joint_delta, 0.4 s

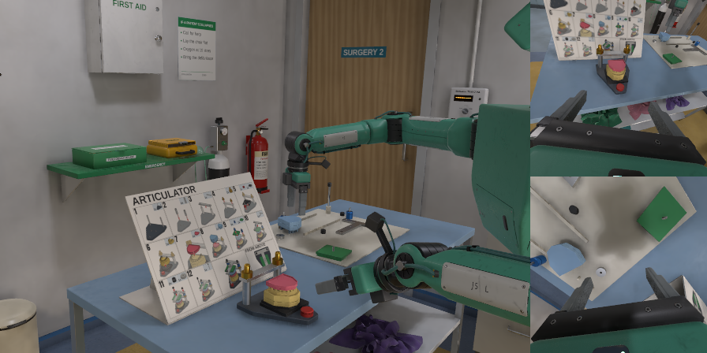R joints 87 63 -94 95 -92 84 9, 592 -420 131, 0 0 -100, -39 92 0, 94. L joints 47 78 -70 136 60 -21 8, 466 192 156, 50 -71 -50, -82 -57 -1, 110. Torso joints 691. Base. Camera 538 1056 540, 10 -97 -21, -99 -11 3

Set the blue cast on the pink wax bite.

R491524479383512466233500 L500500500500499500500500 B500500500
